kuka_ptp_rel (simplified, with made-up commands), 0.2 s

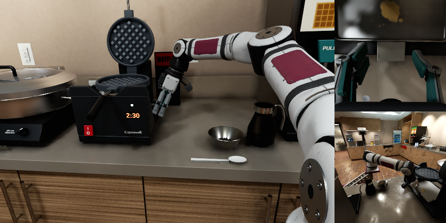R joints -84 -74 -109 55 -47 67 -50, 611 -654 62, 41 0 -91, 1 -100 1, 74. Torso joints 381. Camera 467 195 371, 13 -93 -35, -99 -12 -3

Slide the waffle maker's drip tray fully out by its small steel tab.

PTP_REL {A1 -0.25, A2 -0.38, A3 -0.21, A4 0.12, A5 -0.22, A6 -0.52, A7 0.18}
